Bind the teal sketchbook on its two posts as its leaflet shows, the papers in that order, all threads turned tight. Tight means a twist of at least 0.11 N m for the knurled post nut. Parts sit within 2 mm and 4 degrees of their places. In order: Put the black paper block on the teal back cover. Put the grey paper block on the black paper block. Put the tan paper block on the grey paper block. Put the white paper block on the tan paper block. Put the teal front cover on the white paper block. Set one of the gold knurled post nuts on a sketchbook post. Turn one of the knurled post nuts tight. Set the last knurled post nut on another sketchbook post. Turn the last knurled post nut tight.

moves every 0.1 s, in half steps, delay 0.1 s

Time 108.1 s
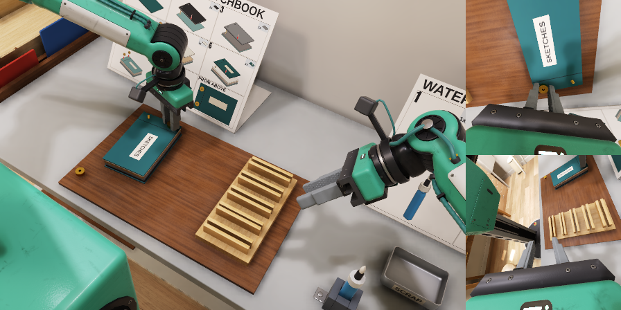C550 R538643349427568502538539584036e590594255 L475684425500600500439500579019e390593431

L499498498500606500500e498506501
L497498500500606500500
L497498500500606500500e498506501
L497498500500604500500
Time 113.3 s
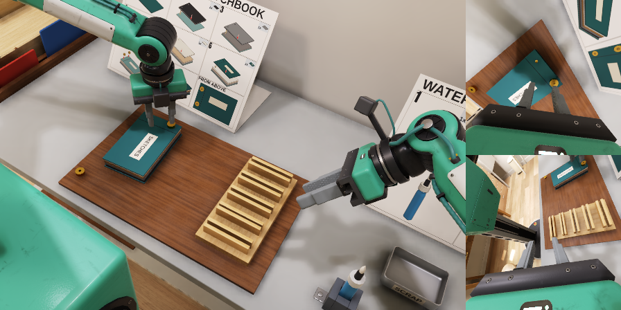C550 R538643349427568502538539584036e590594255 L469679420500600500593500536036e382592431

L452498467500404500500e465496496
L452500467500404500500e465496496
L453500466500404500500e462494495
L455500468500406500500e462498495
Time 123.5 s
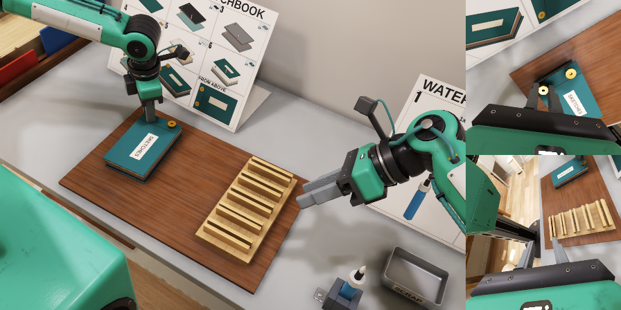C550 R538643349427568502538539584036e589594255 L462684431500600500528500404018e373601431

hold
L499498498500500500500
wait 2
L499498498500500500508
hold
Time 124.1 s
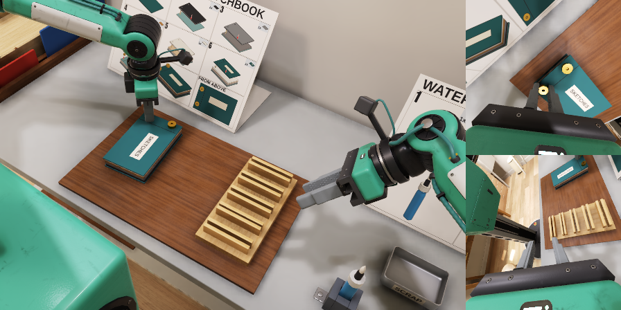C550 R538643349427568502538539584036e589593255 L462684431500600500518500402018e373601431

hold
hold
L497500500502492499500
L497500500502454499500
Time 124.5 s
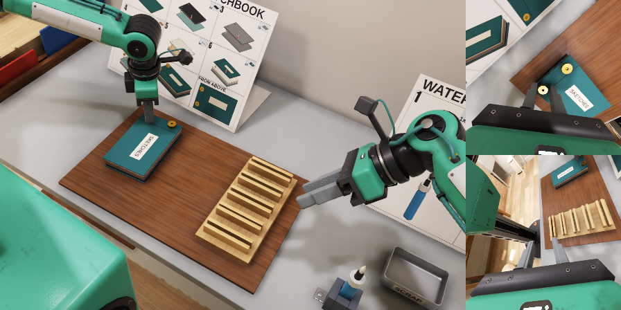C550 R538643349427568502538539584036e589593255 L462684431499600500518500402026e373601431

L499498498500412500500
L499498498499392498500e506500500
L499498498499386498500
L499498498500388500500
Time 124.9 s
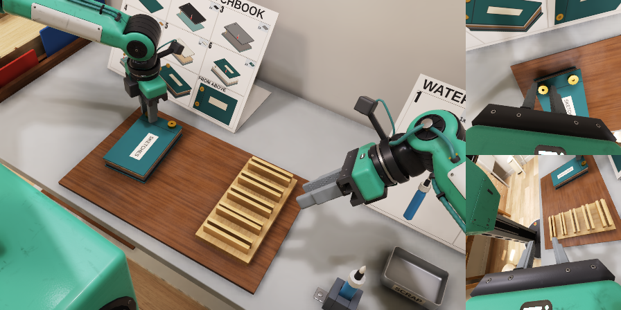C550 R538643349427568502538539584036e589593255 L462684431500600500566500425026e373601431

L497498500500386500500e506498500
L499498498500386500500
L499498498500388500500
L499500498500386500500e506500500
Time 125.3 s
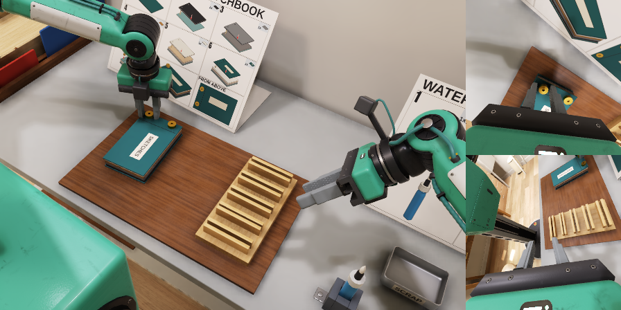C550 R538643349427568502538539584036e589593255 L462684431500600500600500498026e373601431

L497498500500386500500
L499496498500386500500
L499498498500386500500e508498501
L499500498500386500500
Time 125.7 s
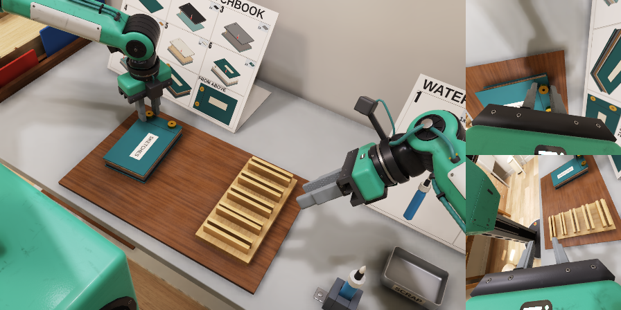C550 R538643349427568502538539584036e589593255 L462684431500600500568500573026e373601431

L497498500500386500500
L497498500500388500500e503498500
L497498500500388500500
L499498498500388500500
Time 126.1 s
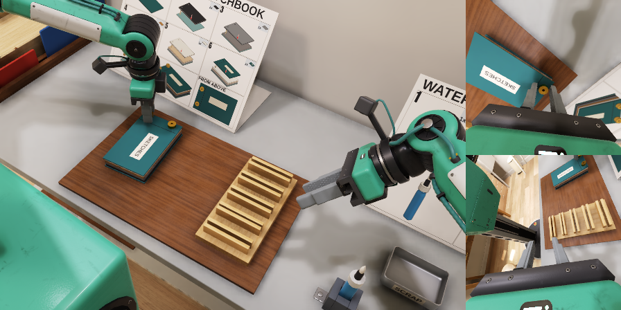C550 R538643349427568502538539584036e589593255 L462684431500600500491500600026e373601431

L499498498500386500500e506498500
L499498498500386500500
L499496498500388500500
L499498498499386498500e503498500
